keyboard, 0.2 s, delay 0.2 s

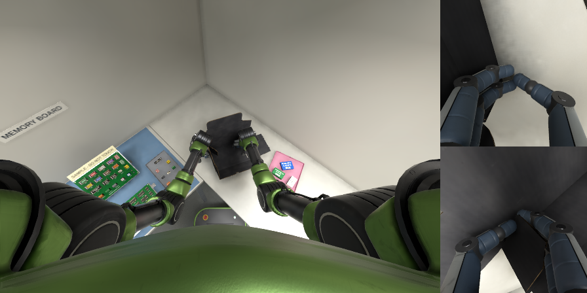R 114 922 472, -40 88 26, -89 -44 12, 0, tips 0 -4 141, 12 13 148, -12 7 146. L -101 898 392, 23 97 8, -97 24 -6, 0, tips 0 8 142, 12 -8 144, -12 -2 143. Base. Head 0 63. Camera 938, 0 89 45, 100 0 0

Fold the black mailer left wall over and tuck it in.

L> f2 thumb 0 7 4 index 0 -5 3 middle 0 -5 3
